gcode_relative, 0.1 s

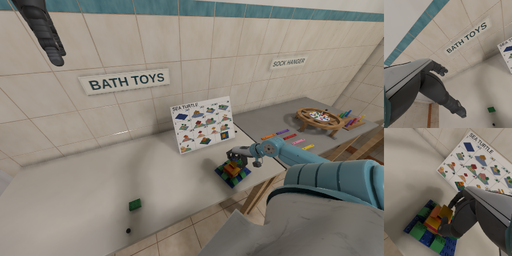R 286 -476 84, 1 14 -99, 100 -5 0, 16, tips 17 25 107, 17 67 108, 6 45 63. L 472 -32 598, 0 0 -100, -100 0 0, 96, tips 15 12 123, 21 -106 124, 4 -106 125. Base. Camera 110 -54 634, 61 -50 -62, -63 -77 0

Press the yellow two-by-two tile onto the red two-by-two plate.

T1 G91 G1 X0.7 Y-1.0 Z-3.4 A-0.2 B0.0 C-0.3 S0.6
